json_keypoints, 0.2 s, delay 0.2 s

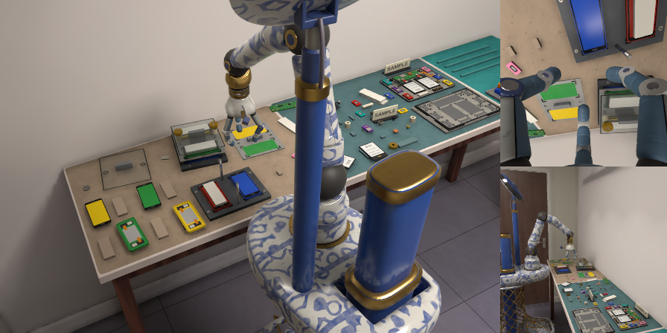R 440 -8 155, 0 0 -100, 79 62 0, 64, tips 0 -40 147, 35 20 147, -35 20 147. Base. Camera -597 614 1046, 65 -40 -64, -56 -83 -4
{"arm": {"points": [440.1, -8.3, 274.7, 406.8, -34.4, 154.8, 473.3, 17.7, 154.7], "thumb": [0.0, -40.4, 146.5], "index": [34.8, 20.0, 147.1], "middle": [-34.7, 20.0, 146.9]}, "base": [0.0, 0.0, 0.000]}

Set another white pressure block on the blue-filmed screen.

{"arm": {"points": [475.1, -118.1, 286.7, 432.3, -121.6, 166.9, 516.9, -115.2, 166.5], "index": [34.9, 20.1, 147.0], "middle": [-34.8, 20.1, 146.8]}, "base": [-0.2, -0.1, 0.000]}
